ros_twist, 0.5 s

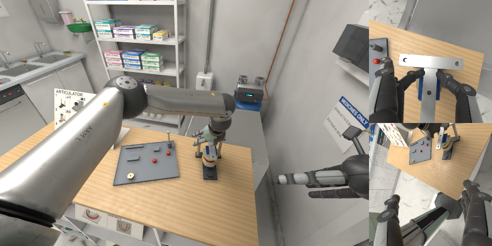R 393 -186 364, 20 64 -74, 42 -74 -52, 126, tips 0 -75 145, 23 74 147, 0 74 147, -23 74 147. L 699 26 151, 47 10 -88, 20 -98 0, 21, tips 0 20 144, 23 -84 143, 0 -19 146, -23 -79 144. Base. Camera 139 18 695, 76 19 -62, 24 -97 0

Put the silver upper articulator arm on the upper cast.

right_twist: {linear: {x: 0.000, y: 0.000, z: 0.000}, angular: {x: 0.00, y: 0.00, z: 0.00}}
right_gripper: {position: 0.126}
right_thumb: {thumb_x: 0.000, thumb_y: 0.000, thumb_z: 0.000}
right_index: {index_x: 0.000, index_y: 0.000, index_z: 0.000}
right_middle: {middle_x: 0.000, middle_y: 0.000, middle_z: 0.000}
right_ring: {ring_x: 0.000, ring_y: 0.000, ring_z: 0.000}
left_twist: {linear: {x: 0.000, y: -0.001, z: -0.023}, angular: {x: 0.00, y: 0.00, z: 0.00}}
left_gripper: {position: 0.007}
left_thumb: {thumb_x: 0.000, thumb_y: 0.000, thumb_z: 0.000}
left_index: {index_x: 0.000, index_y: 0.000, index_z: 0.000}
left_middle: {middle_x: 0.000, middle_y: 0.000, middle_z: 0.000}
left_ring: {ring_x: 0.000, ring_y: 0.000, ring_z: 0.000}
cmd_vel: {linear: {x: 0.000, y: 0.000}, angular: {z: 0.000}}
